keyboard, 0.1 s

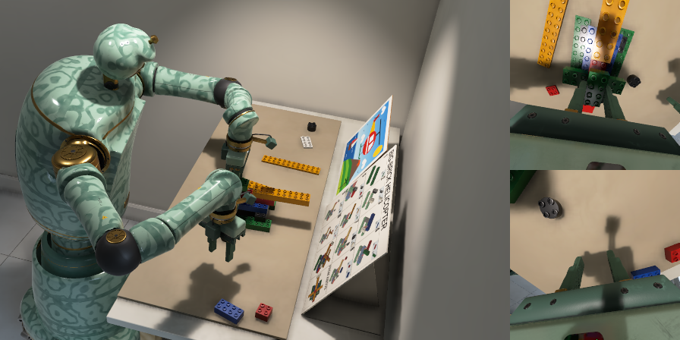R -13 1015 998, 1 100 -1, 80 -1 -60, 43. L 18 962 1218, 0 100 0, -18 0 -98, 30. Base. Camera 1084, 4 60 80, 100 -7 0

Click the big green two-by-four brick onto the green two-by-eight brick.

L> x30
